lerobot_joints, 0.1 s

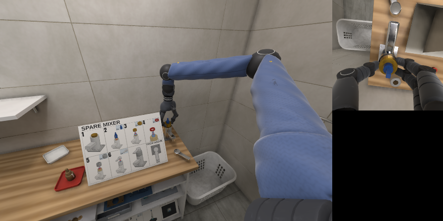R joints 120 52 -120 103 -80 16 52, 751 -406 130, 1 0 -100, 8 100 0, 38, tips 0 -31 176, 15 29 177, -15 28 177. Torso joints 572. Base. Camera 135 -52 615, 77 -43 -48, -49 -87 0
{"j1.pos": 120.1, "j2.pos": 51.9, "j3.pos": -120.1, "j4.pos": 103.1, "j5.pos": -80.0, "j6.pos": 15.6, "j7.pos": 52.4, "grip.pos": 25, "thumb_x.pos": 0.0, "thumb_y.pos": -31.3, "thumb_z.pos": 175.9, "index_x.pos": 15.2, "index_y.pos": 29.0, "index_z.pos": 177.4, "middle_x.pos": -15.2, "middle_y.pos": 28.4, "middle_z.pos": 177.4, "t1.pos": 571.8, "forward.pos": 0.0, "left.pos": 0.0, "turn_left.pos": 0.0}

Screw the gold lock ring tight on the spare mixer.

{"j1.pos": 121.6, "j2.pos": 51.3, "j3.pos": -122.7, "j4.pos": 103.6, "j5.pos": -78.2, "j6.pos": 15.8, "j7.pos": 60.5, "grip.pos": 15, "thumb_x.pos": 0.0, "thumb_y.pos": -6.1, "thumb_z.pos": 166.8, "index_x.pos": 15.2, "index_y.pos": 9.9, "index_z.pos": 171.8, "middle_x.pos": -15.2, "middle_y.pos": 8.4, "middle_z.pos": 170.6, "t1.pos": 573.2, "forward.pos": -0.1, "left.pos": 0.0, "turn_left.pos": 0.0}
